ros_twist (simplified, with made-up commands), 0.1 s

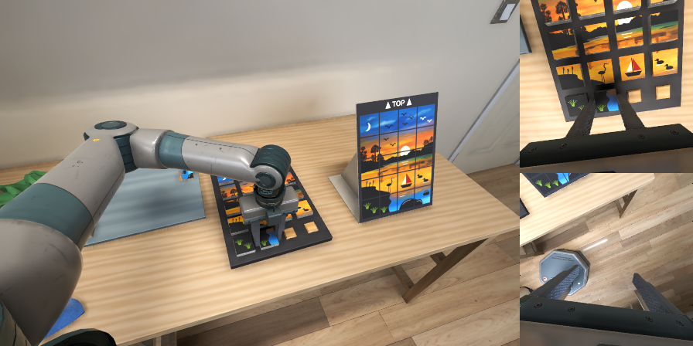R 386 -462 274, 0 0 -100, 0 -100 0, 128. L 469 105 32, 0 0 -100, 55 -83 0, 50. Base. Head 17 44. Camera 133 22 611, 69 21 -70, 29 -96 0

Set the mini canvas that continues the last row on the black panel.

right_twist: {linear: {x: 0.000, y: 0.000, z: 0.000}, angular: {x: 0.00, y: 0.00, z: 0.00}}
right_gripper: {position: 0.128}
left_twist: {linear: {x: 0.006, y: 0.003, z: 0.000}, angular: {x: 0.00, y: 0.00, z: 0.00}}
left_gripper: {position: 0.065}
cmd_vel: {linear: {x: 0.000, y: 0.000}, angular: {z: 0.00}}
head: {pan: 0.00, tilt: 0.00}
